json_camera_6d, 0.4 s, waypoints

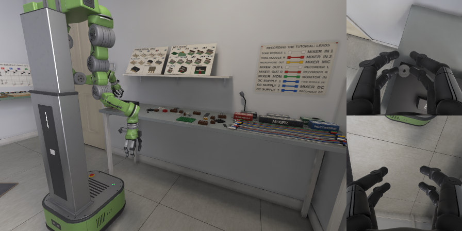R -238 216 959, -2 97 24, 23 -23 94, 60, tips 18 -38 147, 18 38 147, -18 38 147, -18 -38 147. L -559 -210 1670, 10 66 74, 98 7 -19, 19, tips 18 17 147, 18 -17 147, -18 -18 147, -18 18 147. Base. Camera 1107, 2 -97 -24
{"right": {"position": [-0.238, 0.216, 0.959], "rotation": [-0.973, -0.077, 0.219, 0.231, -0.234, 0.944], "gripper": 0.060, "thumb": [0.018, -0.038, 0.147], "index": [0.018, 0.038, 0.147], "middle": [-0.018, 0.038, 0.147], "ring": [-0.018, -0.038, 0.147]}, "left": {"position": [-0.559, -0.210, 1.670], "rotation": [0.178, -0.746, 0.642, 0.979, 0.070, -0.189], "gripper": 0.019, "thumb": [0.018, 0.017, 0.147], "index": [0.018, -0.017, 0.147], "middle": [-0.018, -0.018, 0.147], "ring": [-0.018, 0.018, 0.147]}, "base": [0.000, 0.000, 0.000]}

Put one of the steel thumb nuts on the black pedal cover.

{"right": {"position": [-0.238, 0.216, 0.959], "rotation": [-0.973, -0.077, 0.219, 0.231, -0.235, 0.944], "gripper": 0.060, "thumb": [0.018, -0.039, 0.147], "index": [0.018, 0.038, 0.147], "middle": [-0.018, 0.038, 0.147], "ring": [-0.018, -0.038, 0.147]}, "left": {"position": [-0.559, -0.207, 1.671], "rotation": [0.178, -0.746, 0.642, 0.979, 0.071, -0.189], "gripper": 0.019, "thumb": [0.018, 0.018, 0.147], "index": [0.018, -0.017, 0.146], "middle": [-0.018, -0.007, 0.143], "ring": [-0.018, 0.007, 0.143]}, "base": [0.000, 0.000, 0.000]}
